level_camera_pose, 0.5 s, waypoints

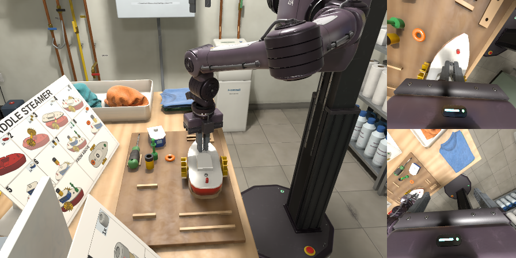R 25 178 1105, 0 100 0, 47 0 88, 110. L 29 534 741, 0 100 0, 93 0 37, 10. Base. Camera 615, 0 53 85, 100 0 0
R506544526500600500547500588110 L507634435500600500593500537010 B500500500

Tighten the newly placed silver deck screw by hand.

L507634435500600500579500439000
